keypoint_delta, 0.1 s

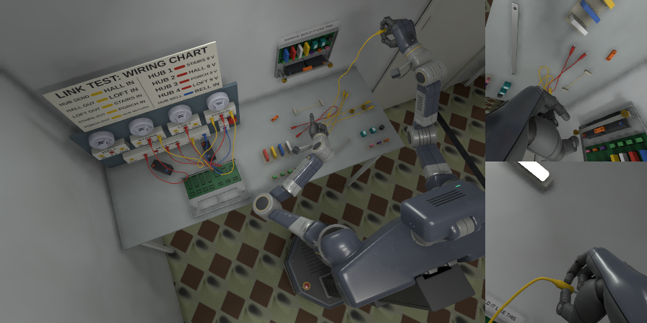R 466 851 820, -35 57 74, -25 -82 52, 0, tips 17 35 106, 19 56 108, 6 45 63, -11 43 56, -22 42 51. L 273 1193 655, -8 0 100, -26 -96 -2, 15, tips 15 -25 124, 16 -68 125, 6 -43 74, -10 -40 66, -22 -39 59. Base. Camera 1474, -3 93 36, 100 3 0

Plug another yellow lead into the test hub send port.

R500500500499496502501504498t501511495i503487490m500500500r500500500l500500500 L500500500499495500501504500t500500500i500500500m500500500r500500500l500500500 B500500500
